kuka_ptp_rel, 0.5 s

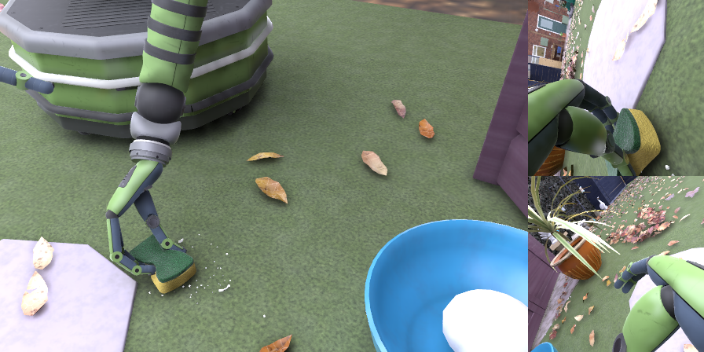R joints 17 73 -2 110 -23 -69 58, 656 -154 306, 53 74 -41, 79 -61 -8, 118, tips 15 -28 141, 23 110 144, 6 110 144. L joints -4 111 0 62 -3 -38 -77, 658 -18 29, 54 28 -80, -45 89 0, 42, tips 15 -7 146, 24 -65 145, 6 -63 145. Torso joints 89. Camera 1163 49 559, -77 16 -61, 22 97 -3

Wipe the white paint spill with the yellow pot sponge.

R: PTP_REL {A1 -0.03, A2 -0.12, A3 0.02, A4 0.11, A5 0.03, A6 0.02, A7 -0.01}
L: PTP_REL {A1 8.46, A2 -4.55, A3 -1.78, A4 12.23, A5 -11.76, A6 -9.90, A7 4.59}
L: GRIP(26.5)
SET_torso({t1 -0.9})
